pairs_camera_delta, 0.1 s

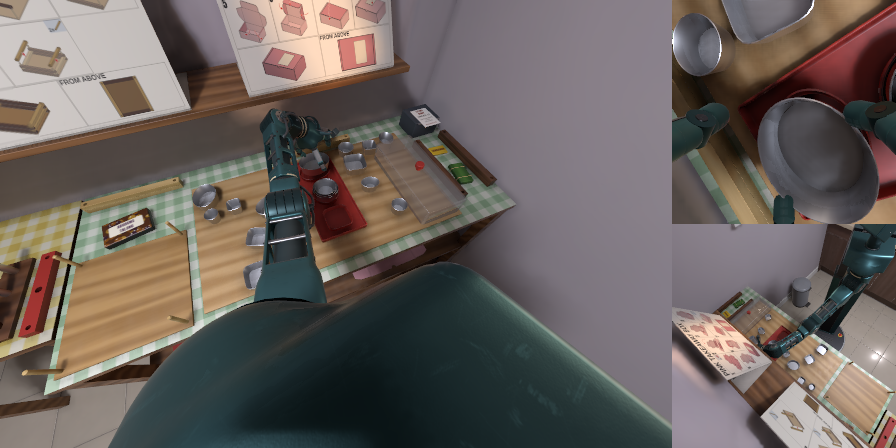R -64 -251 812, 22 27 94, -62 78 -8, 97, tips 0 -55 153, 50 29 153, -50 29 152. Base. Head -42 59. Camera 651, 0 -52 -85

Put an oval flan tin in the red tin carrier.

position x=-1 y=+4 z=+5 rotation rx=+0.0 ry=+0.5 rz=+0.9 grip=-15 thumb thumb_x=+0 thumb_y=+0 thumb_z=+0 index index_x=-14 index_y=-8 index_z=-1 middle middle_x=+14 middle_y=-8 middle_z=+0 | base forward=+0 left=+0 turn_left=+0.0
